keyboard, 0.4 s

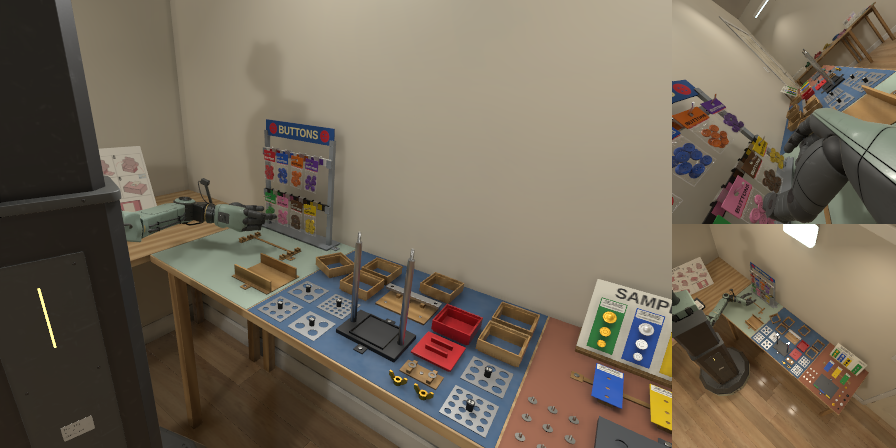R -219 432 1193, 79 14 60, 61 0 -80, 45, tips 19 12 147, 19 101 148, 8 52 89, -13 48 80. Base. Camera 552, 2 36 93, 100 -4 0

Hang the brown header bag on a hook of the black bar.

> a7 r6 s9
